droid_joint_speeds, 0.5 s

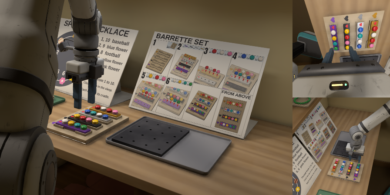R joints -54 37 90 0 54 119, 406 475 97, -1 0 -100, 91 41 -1, 50. Torso joints 443. Camera -9 -343 419, 58 75 -31, 80 -59 8

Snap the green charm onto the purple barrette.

[-0.03, 0.20, -0.58, 0.00, 0.38, 0.03, 0.55, 0.000]
